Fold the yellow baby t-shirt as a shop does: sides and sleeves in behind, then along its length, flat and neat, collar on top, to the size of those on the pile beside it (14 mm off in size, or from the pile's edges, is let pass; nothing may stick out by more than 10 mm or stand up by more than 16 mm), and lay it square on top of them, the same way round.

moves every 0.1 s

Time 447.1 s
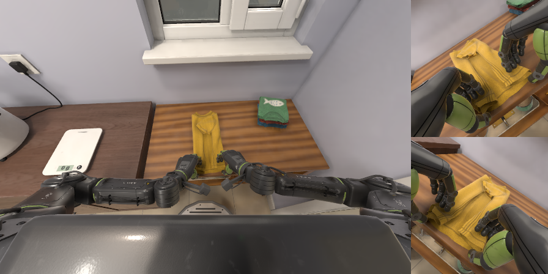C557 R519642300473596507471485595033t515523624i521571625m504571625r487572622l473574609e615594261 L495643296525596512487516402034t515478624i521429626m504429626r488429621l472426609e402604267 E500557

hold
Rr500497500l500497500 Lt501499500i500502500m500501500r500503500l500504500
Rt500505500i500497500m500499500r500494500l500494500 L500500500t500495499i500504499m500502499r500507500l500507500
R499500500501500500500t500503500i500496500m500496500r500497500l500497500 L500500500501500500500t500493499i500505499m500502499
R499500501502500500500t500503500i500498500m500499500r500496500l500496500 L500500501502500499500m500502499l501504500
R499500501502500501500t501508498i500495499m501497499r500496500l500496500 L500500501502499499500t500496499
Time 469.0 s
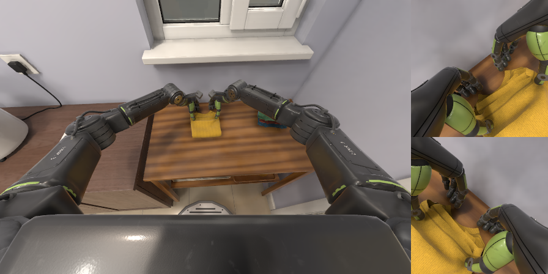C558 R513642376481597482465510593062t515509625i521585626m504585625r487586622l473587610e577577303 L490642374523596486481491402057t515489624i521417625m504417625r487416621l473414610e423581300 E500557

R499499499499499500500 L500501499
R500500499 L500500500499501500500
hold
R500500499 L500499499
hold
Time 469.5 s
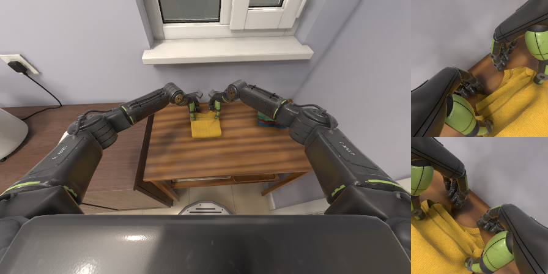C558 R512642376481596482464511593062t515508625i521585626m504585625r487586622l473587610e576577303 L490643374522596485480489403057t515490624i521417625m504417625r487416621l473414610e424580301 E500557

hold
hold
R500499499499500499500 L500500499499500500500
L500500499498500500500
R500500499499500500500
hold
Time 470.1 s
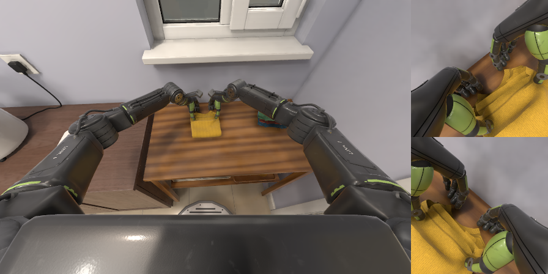C558 R512642377481596480464512593062t515508625i521585626m504585625r487586621l473587610e575577304 L490643374522596483480487403057t515490624i521417625m504417625r488416621l473414610e424580301 E500557

hold
L500500500
L501501500499500501500
Rm500501500 Lr500499501
Lr500498501
Lm500499500
hold
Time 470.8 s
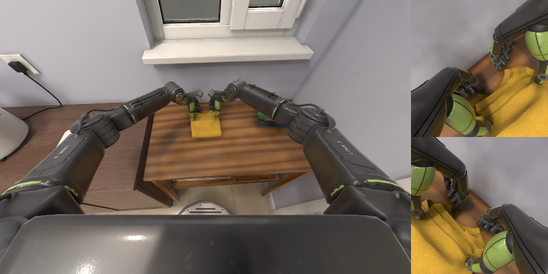C558 R512642377481596480464512593062t515508625i521585626m504585625r487586621l473587610e575577304 L490643375521596483480487403058t515490624i521417625m504417625r488417622l473414610e425580302 E500557

Rr500497500l500498499 Lt500498500i500501500m499500500r500503500l500504500
Rt500504500i500498500m500499500r500494500l500495499 L500501498499501499500t501494500i500503500m500502500r500505500l500507500
R501500498499500500500t501509500i500495500m500497500 Lt501489500i499505500m500503500
R501499497498500500500t501513499i500493500m500496500l499497500 L500500497498500500500t501486499i499507500m500504500r500504500
R501500497t501514498i500492499m500494499r500497500l500497500 Lt500491499m500504500r500504500l500503499
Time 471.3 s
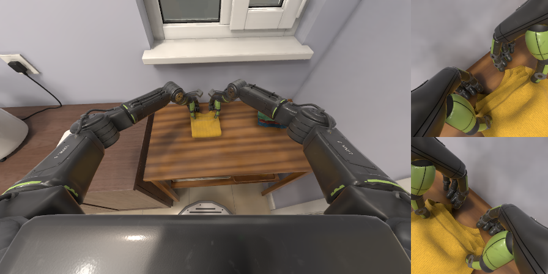C558 R513642376481596479464513592050t516516625i521580626m504583625r487580621l473582609e575577304 L490643374521596481480486403044t516480624i521422625m504419625r488422622l473421610e425580301 E500557

R501500497498500500500t500512498i500492499m500493499r500495500l500495500 L500500497498500500500t500490498i500507499m500506499r500506500l500504500
Rt500510498i500492499m500492499r500492500l500493500 Lt500491498i500508499m500507499r500506500l500505500
R500500497498500499500t500508499i500493500m500493500r500492500l500494500 L500500498498500499500t500492498m500506499r499505500l500505500
R500499497498500499500t500506499i500494499m500494500r500494500l500494500 L500499498497500499500t500494499i500505499m500505500r499504500l500505500
R501499497498500500500t500505499i500495499m500495500r500495500l500495500 L499499497497500500500t500495499i500504499m500504500r500504500l500504500
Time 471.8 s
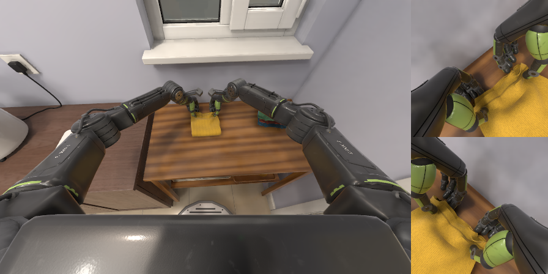C558 R513642375482596476464516592024t516531622i521569624m504572624r488571621l473573609e574577304 L490643374522595478479482404022t516467622i520432624m504428624r487430621l472428609e426580302 E500557

R501499498498500500500t500505499i500496499m500495500r500495500l500495500 L499500498497500500500t500496500i500504500m500504500r500504500l500503500
R501499498497500500500i500496500 L500500498497500500500t500496500i500503500m500503500r500503500l500503500
R500498497497500500500t500504499i500496500m500497500r500497500l500497500 L500499497497500500500t500496500i500503500m500503500r500503500l500503500
R501498497497500500500t500504500i500496500m500497500r500497500l500497500 L500499497497500499500t500496499i500504500m500503500r500503501l500504500
R501499497497500500500t500502500i500498500r500497500l500497500 L500499497496500499500t500496499m500504500r500503501
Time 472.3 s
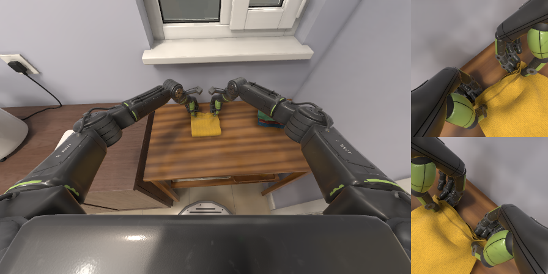C558 R513642374482594471464521591013t516537621i521563624m504566624r488565621l472567609e573577304 L490643373522594473479477405011t516462621i520438624m504433624r488436621l472434609e427579302 E500557

R501499497496500500500t499497501i500500501r500497500l500497500 L500500496495500500500i500503500r500503500l500503500
R500499497496500500500r500497500l500497500 L500500496495500500500t500497500i500503500m500503500r500503500l500503500
R501499497495500499500t499497501 L500500497495500499500t500497499i500503499m500503499l500503500
R501499497494500499500t500499501i500499500m500499501 L500500497494500499500t500496499i500503499r500502500
R501499497495500499500l500499500 Li500503499m500503500l500502500
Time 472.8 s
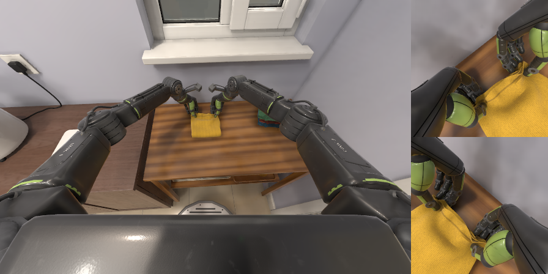C558 R514642373483592464464529589015t516534623i521563625m504565624r488561621l472563609e569576305 L489643371523591465479469407005t516459621i521441624m504437624r488440621l472438609e431579303 E500557

R500499496t500501500i500499500r500499501l500499500 L500499497
R501499497499500500500t500502500i500498500m500498500r500498501l500498500 Lr500501501
Rr500498500 Lt500496499i500503499m500502499l500501500
R500499498t500502500
Rt500503500i500498500m500498500r500499500l500498500
Rt500502500r500499500 Lt500496499m500502500
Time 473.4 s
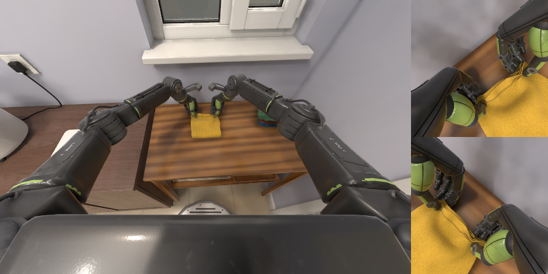C558 R514642373483590460464532588011t516536623i521561625m505562625r488558622l472560609e568576306 L490643371523590463479467408003t516459621i521442624m504439624r488443622l472440609e431579303 E500557

Rt500502500i500497500r500498500
Rt500503499i500497499m500498499r500498500l500498500 Li500504500l500501500
Ri500497499r500498500 Lt500495498m500502499r500501500
Li500505499m500503499l500502500
Lt500494498r500502500
Lt500498500i500502499m500502500
Lt500501501i500501500m500500501
hold
Lm500501500l501501500
Lt500499500r500501500
hold
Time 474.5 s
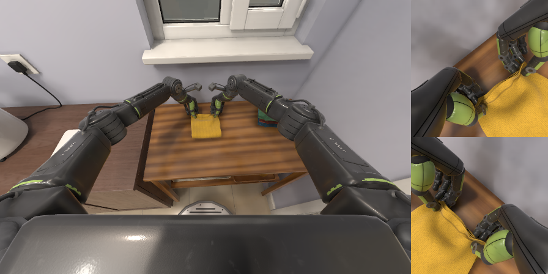C558 R514642373483590460464532588008t516537623i521560625m505560624r488555621l472558609e568576306 L490643371523590463479467408003t516460623i521443625m504441625r488446622l473443609e431579303 E500557

Li500502500m500501500l500501500
hold
Lt500498500m500502500r500501500
R501499498 Lm500502499l500501500
Li500502499r500501500
Lt500497499i500503499m500502499r500501500l500501500
Ll500501500
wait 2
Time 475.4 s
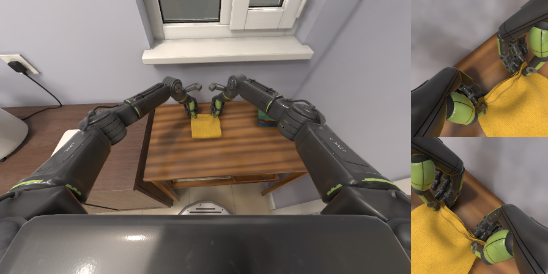C558 R514642373483590460464532588008t516537623i521560625m505560624r488555621l472558609e568576306 L490643371523590463479467408002t516460623i521444625m504442625r488447622l472446609e431579303 E500557

R500498498 L500498498e501496502
R500496498 L500496498
R500495498 L500494499
R500494498 L500494498
R501492498 L500492498
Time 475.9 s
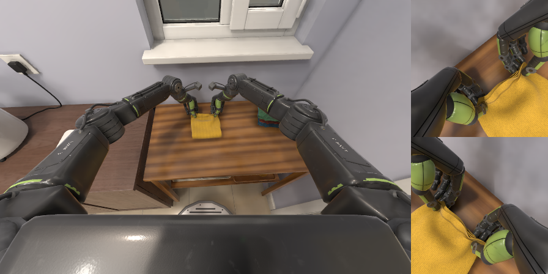C558 R514641372483590460464532588007t516537623i521559625m505560624r488555621l472558609e569575306 L489642370523590462479467408002t516460623i521444625m504442625r488447622l472446609e430577304 E500557

R501491498e503494501 L500491498
R500490497502500500500e507494501 L501490497502500500500
R500489496504500500500e512496499 L500490496504500501500
R500488495505500501500e514498498 L500488495505500501500
R500488494505500501500e515497497 L501487494505500500500
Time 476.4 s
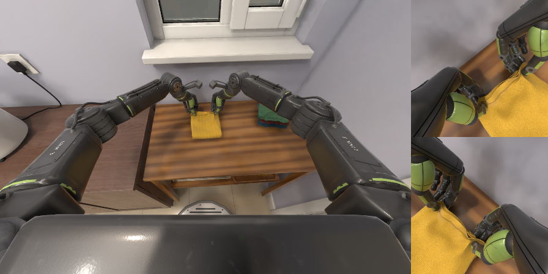C558 R514635371483592466464527590007t516538623i521559625m505560624r488555621l472558609e575572305 L490636369522592468479472406002t516460623i521444625m504442625r488447622l472446609e425576303 E500557

R500487493505500501500 L500487494505500500500
R501488493505500501500 L500488493505500500500
R501488494504500500500 L501488493504500500500
R500489494503500500500 L500490494503500500500
R500493496 L500493496
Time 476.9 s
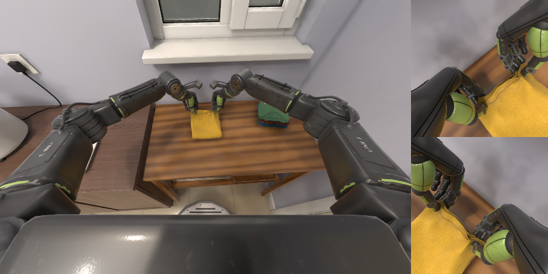C558 R514630368482595473464519591007t516538623i521559625m505560624r488555621l472558609e583570304 L490631367522594475479479404002t516460623i521444625m504442625r488447622l472446609e419574301 E500557

hold
R500499499
hold
hold
R500495496502500500500 L500495496502500501500
